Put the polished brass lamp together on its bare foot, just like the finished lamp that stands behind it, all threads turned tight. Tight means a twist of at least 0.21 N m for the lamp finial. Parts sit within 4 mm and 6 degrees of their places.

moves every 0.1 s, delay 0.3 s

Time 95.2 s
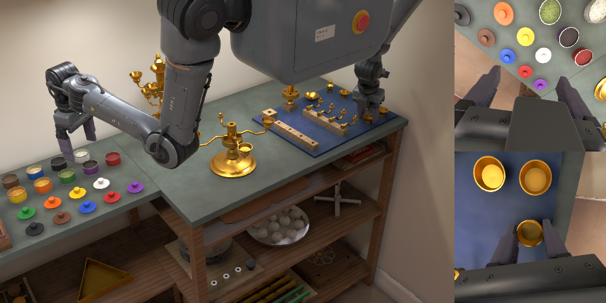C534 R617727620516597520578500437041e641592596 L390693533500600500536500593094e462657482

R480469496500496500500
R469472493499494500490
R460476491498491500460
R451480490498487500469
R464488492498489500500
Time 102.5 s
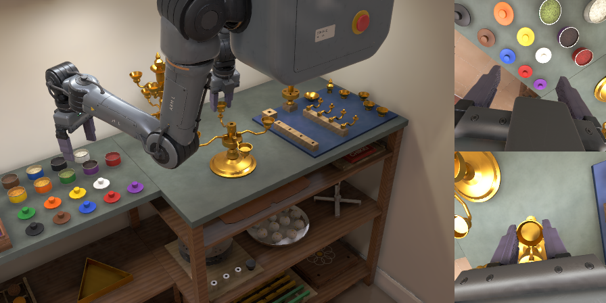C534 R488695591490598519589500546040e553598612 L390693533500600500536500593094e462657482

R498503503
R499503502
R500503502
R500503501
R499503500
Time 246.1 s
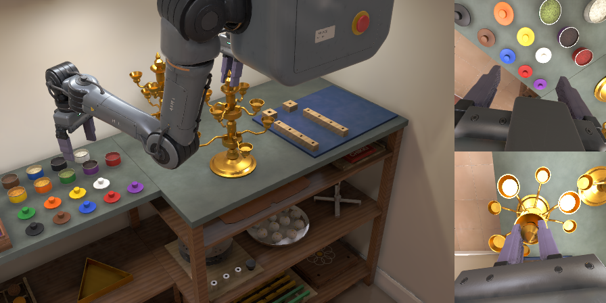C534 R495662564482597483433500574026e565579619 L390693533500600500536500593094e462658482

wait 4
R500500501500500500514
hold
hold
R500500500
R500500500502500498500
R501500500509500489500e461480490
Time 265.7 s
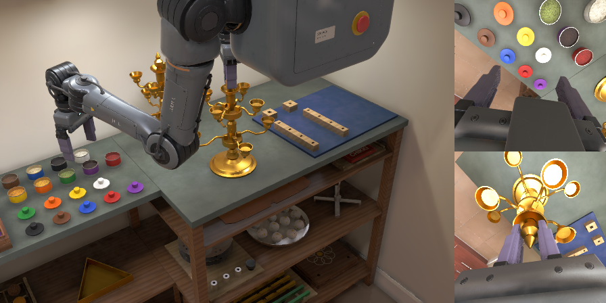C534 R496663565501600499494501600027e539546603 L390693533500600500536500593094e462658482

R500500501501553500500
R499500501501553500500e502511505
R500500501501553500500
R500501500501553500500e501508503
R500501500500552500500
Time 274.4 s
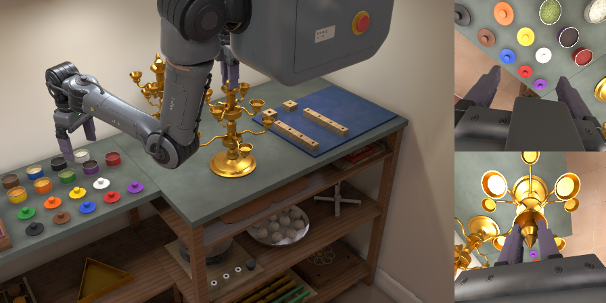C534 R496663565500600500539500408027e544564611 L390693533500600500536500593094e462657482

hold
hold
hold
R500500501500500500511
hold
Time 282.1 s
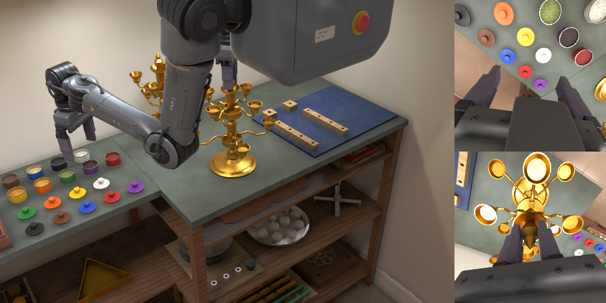C534 R496663565500600500466500406028e544565611 L390693533500600500536500593094e462658482

hold
R500500501500495500500
R500500501500489500500
R500500500501486500500e498493498
R500500500501486500500
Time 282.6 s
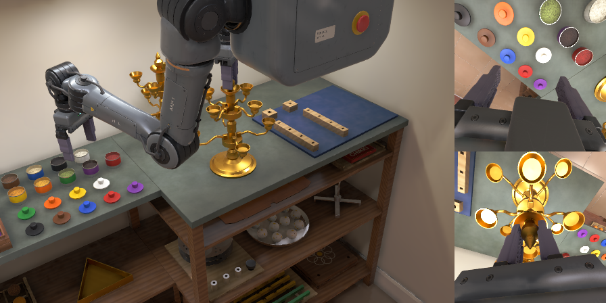C534 R496663565500600500462500408027e544565611 L390693533500600500536500593094e462658482

hold
R500500501500497500500
hold
hold
R500500500500504500500
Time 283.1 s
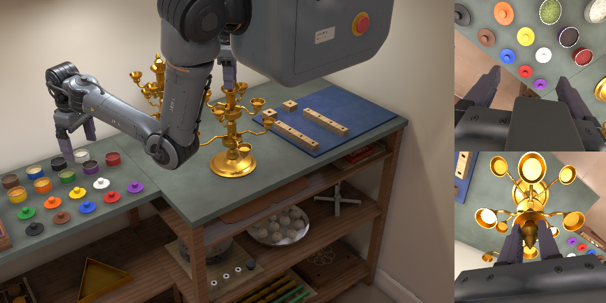C534 R496663565500600500480500402027e544563611 L390693533500600500536500593094e462658482

R500500500500507500500
R500500500500506500500
hold
hold
R500500501500500500515
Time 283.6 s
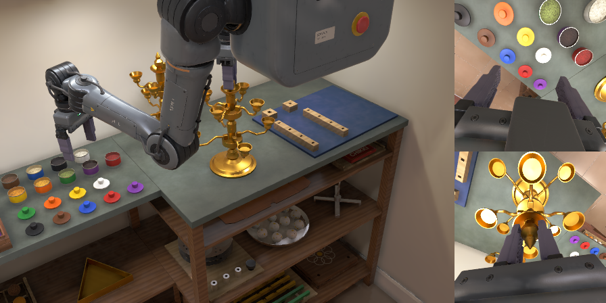C534 R496663565500600500474500403027e544564611 L390693533500600500536500593094e462658482

hold
hold
hold
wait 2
R500499499
R500491499
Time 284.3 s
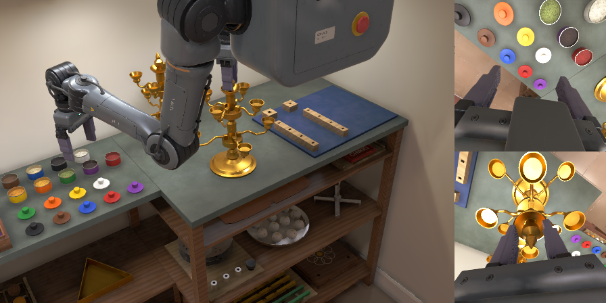C534 R496663565500600500473500404042e544564611 L390693533500600500536500593094e462658482

R500481500
R500473501
R502469501500499500500e507470496
R507470504500491500500e512462495
R514475509500481499540e519470499
R522481515500468499540e529480505
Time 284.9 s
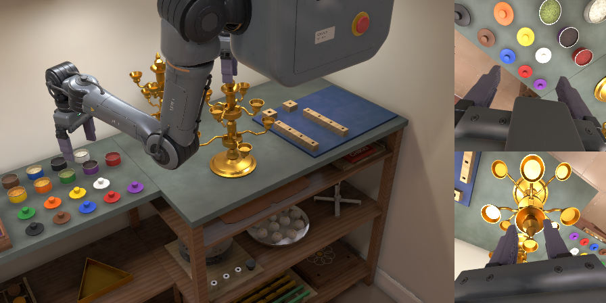C534 R496656565499600500473500404042e546559611 L390693533500600500536500593094e462658482

R526486518500457500540e535485507
R527491518500455500540e535489506
R525495517500460500540e533493505
R521501514500475500527
R515505510500489499500
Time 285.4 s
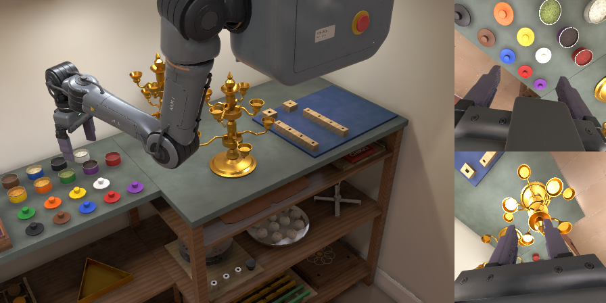C534 R505643571499600500519500402050e559544612 L390693533500600500536499593094e462657482

R508505505
hold
hold
hold
hold
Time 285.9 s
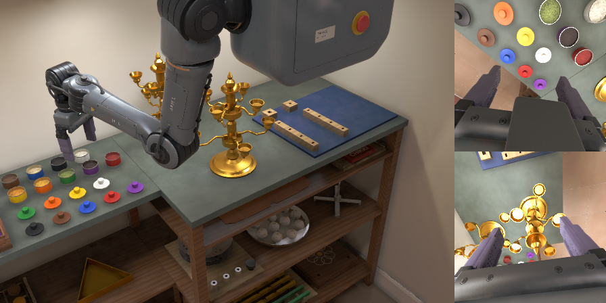C534 R515644577500600500557500418092e571544614 L390693533500600500536499593094e462658482

hold
hold
hold
hold
hold
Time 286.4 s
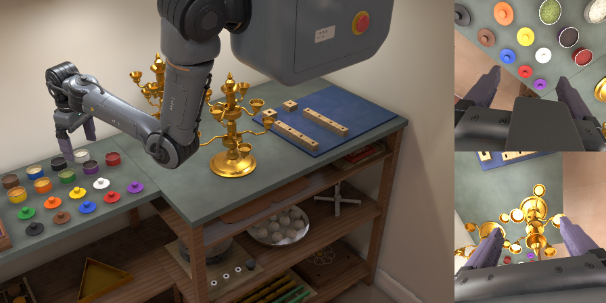C534 R515644577500600500557500418092e571544614 L390693533500600500536500593094e462658482

hold
hold
hold
hold
hold
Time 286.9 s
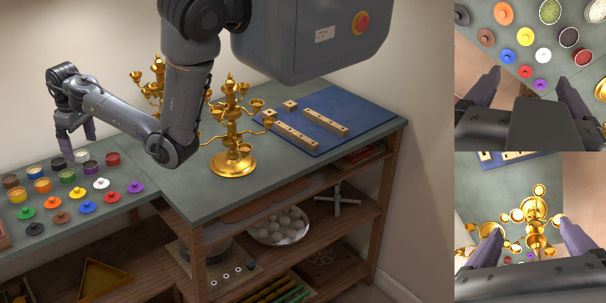C534 R515644577500600500557500418092e571544614 L390693533500600500536500593094e462658482

done
